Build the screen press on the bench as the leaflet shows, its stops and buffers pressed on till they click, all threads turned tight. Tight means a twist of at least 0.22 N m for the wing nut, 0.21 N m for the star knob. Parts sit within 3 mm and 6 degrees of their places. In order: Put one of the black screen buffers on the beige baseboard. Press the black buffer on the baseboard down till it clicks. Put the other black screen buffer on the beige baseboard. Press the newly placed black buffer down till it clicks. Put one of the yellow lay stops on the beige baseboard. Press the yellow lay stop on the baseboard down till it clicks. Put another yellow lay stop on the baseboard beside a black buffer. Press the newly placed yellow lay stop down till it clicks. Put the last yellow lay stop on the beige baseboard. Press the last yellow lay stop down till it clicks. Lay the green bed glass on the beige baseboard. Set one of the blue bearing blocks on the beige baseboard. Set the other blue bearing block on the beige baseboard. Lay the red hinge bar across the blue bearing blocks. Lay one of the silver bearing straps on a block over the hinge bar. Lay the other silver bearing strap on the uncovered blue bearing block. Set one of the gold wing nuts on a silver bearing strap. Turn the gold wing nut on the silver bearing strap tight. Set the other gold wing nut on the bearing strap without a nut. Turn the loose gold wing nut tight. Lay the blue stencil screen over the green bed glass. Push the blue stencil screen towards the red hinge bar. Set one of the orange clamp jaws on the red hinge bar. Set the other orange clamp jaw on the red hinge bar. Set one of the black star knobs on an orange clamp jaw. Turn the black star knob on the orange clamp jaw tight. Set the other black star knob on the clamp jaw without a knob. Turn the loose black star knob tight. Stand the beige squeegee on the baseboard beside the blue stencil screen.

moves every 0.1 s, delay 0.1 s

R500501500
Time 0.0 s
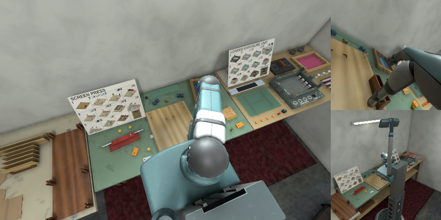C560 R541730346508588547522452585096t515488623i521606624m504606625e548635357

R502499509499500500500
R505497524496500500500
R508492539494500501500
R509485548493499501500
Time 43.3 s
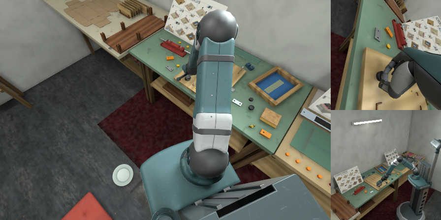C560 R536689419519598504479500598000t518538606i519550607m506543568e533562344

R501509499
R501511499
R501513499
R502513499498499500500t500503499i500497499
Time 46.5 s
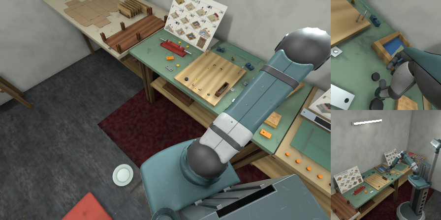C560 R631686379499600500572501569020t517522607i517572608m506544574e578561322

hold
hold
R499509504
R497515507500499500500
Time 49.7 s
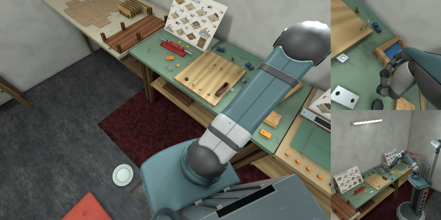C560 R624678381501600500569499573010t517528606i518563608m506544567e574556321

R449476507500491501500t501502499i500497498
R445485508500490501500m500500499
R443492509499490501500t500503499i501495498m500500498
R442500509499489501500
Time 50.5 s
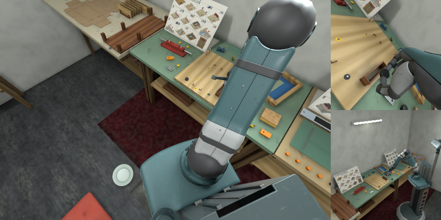C560 R582670387501600500545499590010t518529607i518563608m507544565e553543319

R464542508500492501500
R478541507500495501500
R491534506500497501500
R500521505t499502499
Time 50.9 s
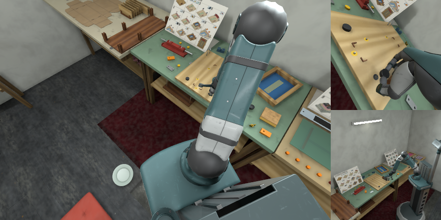C559 R570684391500600500536499593010t518529607i518563608m507544565e554551334

Rt499501499i500497499m500500501
Rm500500502
hold
Rm500500502
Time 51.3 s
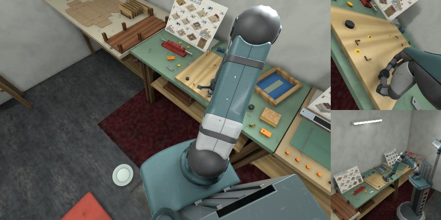C560 R570688392500600500535500594010t517529607i518563608m506544566e555555338

hold
hold
R504500498500500500500
hold
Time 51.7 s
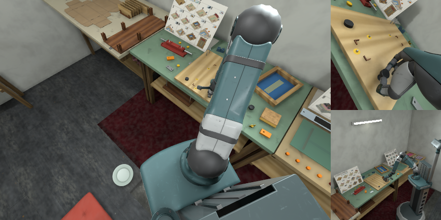C560 R568688390500600500535500594010t517529606i518563608m506544567e552554335

hold
hold
R499500498
hold
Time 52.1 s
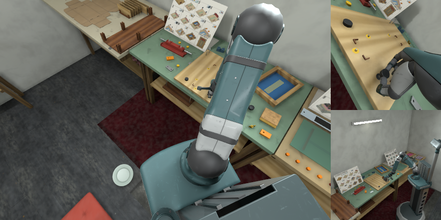C560 R568688388500600500535500594010t517529606i518563608m506544567e551553332

R500505500
R499508500
R499510501
R501509502
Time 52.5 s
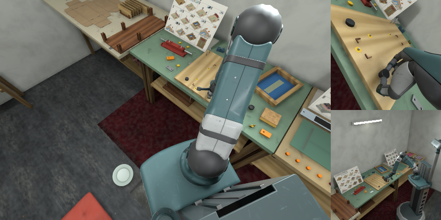C560 R568689388500600500535500594010t517529606i518563608m506544567e553554335

R503507502
hold
hold
hold
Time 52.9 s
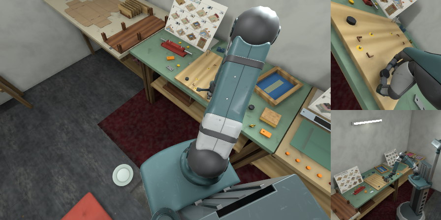C560 R568691389500600500535500594010t517529606i518563608m506544567e554556337

hold
hold
R501502501
hold
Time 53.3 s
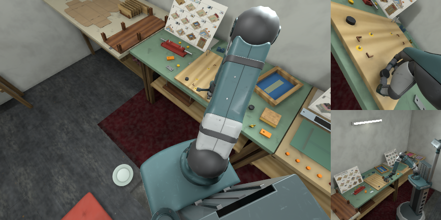C560 R568691389500600500535500594010t517529606i518563608m506544567e553556336

R501503501
hold
R501502500500500500500
hold
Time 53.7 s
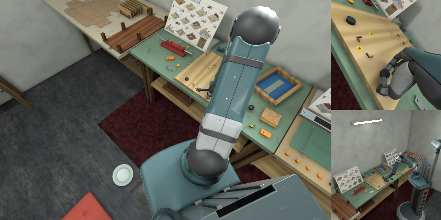C560 R568691388500600501535500594010t517529606i518563608m506544567e552556336

R501503501
R501505501
hold
hold
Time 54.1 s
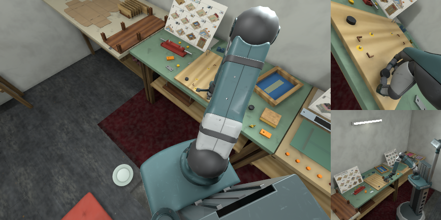C560 R567691388500600501535499594009t517529606i518563608m506544567e552556336

hold
R502504501i500498499
Rt501500500i500499500
Rt500498500i500502500
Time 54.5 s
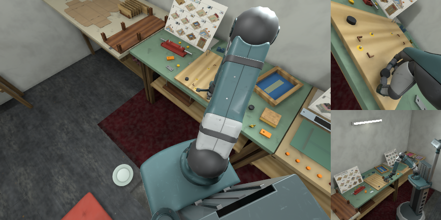C560 R568691389500600501535499594010t517529606i518563607m506544567e553556337

Rt499495500i499504500
Rt499493501i499506500m500500502
Rt499496500i499505500m500500504
Rt500499500m500500505
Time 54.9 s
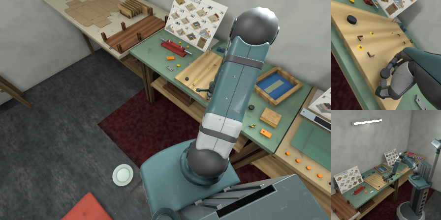C560 R568692389500600501535500594018t516523607i517568608m506544568e553557337

Ri500501500m500500504
R502498500m500500503
R501492500
R501490500
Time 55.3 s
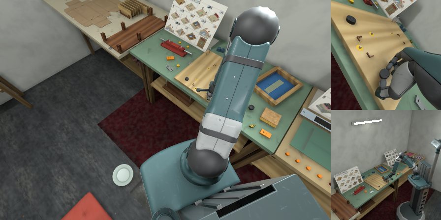C560 R568691388500600501535500594019t517524606i517570608m506544573e553556336

hold
hold
hold
hold
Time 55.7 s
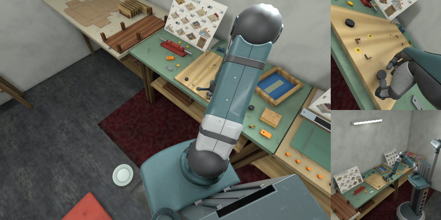C560 R567689387500600501535500594019t517524606i517570608m506544574e551554333

hold
hold
R500502502
hold
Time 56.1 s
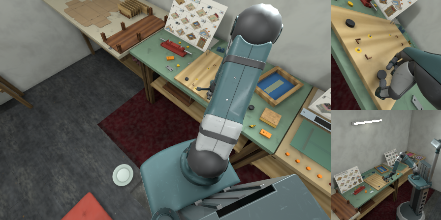C560 R567688388500600501535499594019t517524606i517570608m506544574e552554334

hold
hold
R496502506500498500500
R491503510500497500500
R489504511500497500500
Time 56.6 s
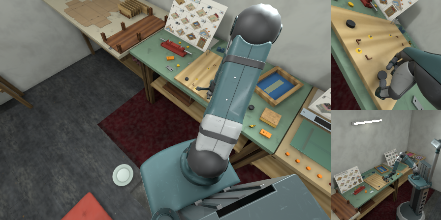C560 R566688389500600501534499594019t517524606i517570608m506544574e551554334

R491505510500497500500
R495507507
R499510503
R501508501
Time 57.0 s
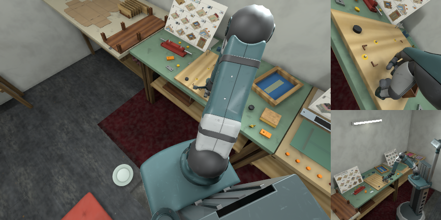C560 R563690393500600501530499595019t517524606i517570608m506544574e549556336

R503504502
R504502502500501500500
R504502501
R504501501
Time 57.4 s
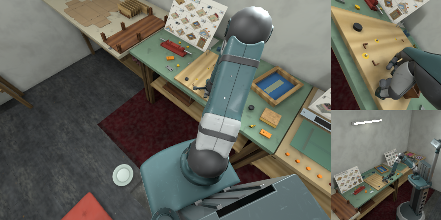C560 R563692392500600501531499595019t517524606i517570608m506544574e550557337

R504501501
hold
hold
hold
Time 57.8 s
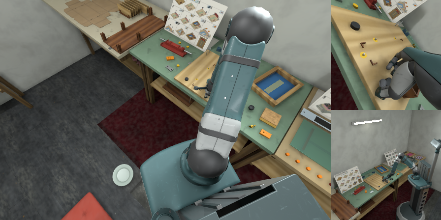C560 R564692392500600501531499595019t517524606i517570608m506544574e550557337

hold
hold
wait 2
R499495499
R499490498
